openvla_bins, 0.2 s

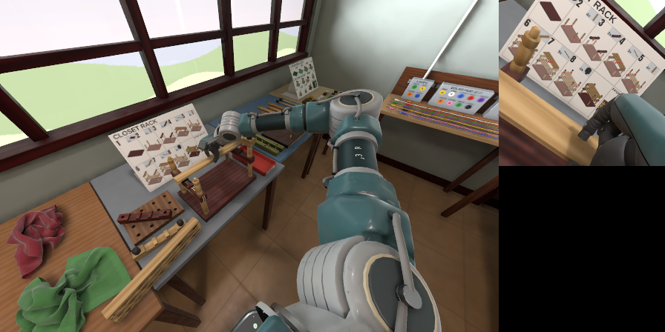R -153 -33 698, -5 68 73, -75 -51 42, 12, tips 15 30 124, 15 70 125, 7 44 63, -10 41 56, -22 41 51. Base. Camera 670, 0 -71 -70

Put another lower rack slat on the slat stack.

111 139 113 128 128 128 0 128 128 128 128 128 128 128 128 128 128 129 128 128 128 128 128 128 128
